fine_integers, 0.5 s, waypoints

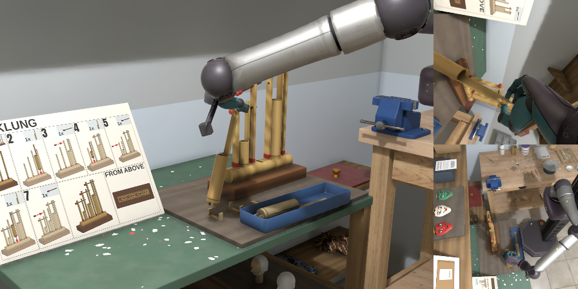R 477 376 277, 12 -89 -43, 99 13 2, 7, tips 18 31 107, 18 61 108, 7 44 66, -10 41 60, -21 40 54. Camera -512 1214 537, 76 -60 -26, -61 -79 1
47740,37577,27749,14222,15923,-8730,665,1776,3095,10662,1783,6130,10840,665,4389,6603,-951,4100,5979,-2145,4034,5425

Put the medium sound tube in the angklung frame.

51146,20593,33132,12535,14141,-10153,344,1812,3274,10537,1837,5737,10670,663,4390,6594,-958,4112,5962,-2097,4005,5456
